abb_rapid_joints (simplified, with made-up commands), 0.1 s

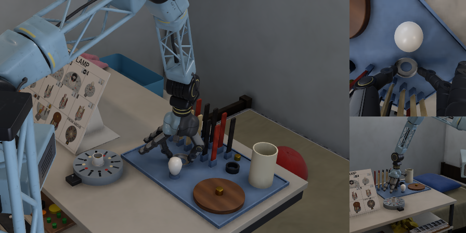R joints 39 67 9 88 -15 20 -102, 690 -387 38, 11 -2 -99, 18 98 0, 49, tips 0 -38 176, 30 123 159, 0 35 178, -30 123 159. Torso joints 731. Base. Camera -799 -397 1053, 86 2 -51, 5 -100 5
MoveAbsJ [38.6,66.8,8.6,88.3,-14.7,19.8,-101.5], v10, fine, tool0;
g_MoveTo 49.5;
Set_thumb [0.0,-37.7,176.1];
Set_index [30.3,122.8,158.8];
Set_middle [0.0,35.1,177.9];
Set_ring [-30.3,122.8,158.8];
Set_torso [730.5];
Set_base [0.0,0.0,0.0];

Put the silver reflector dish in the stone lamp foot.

MoveAbsJ [38.7,66.8,8.7,88.3,-14.7,19.9,-101.6], v10, fine, tool0;
g_MoveTo 48.7;
Set_thumb [0.0,-35.7,176.1];
Set_index [30.3,125.2,156.4];
Set_middle [0.0,33.7,177.9];
Set_ring [-30.3,125.3,156.4];
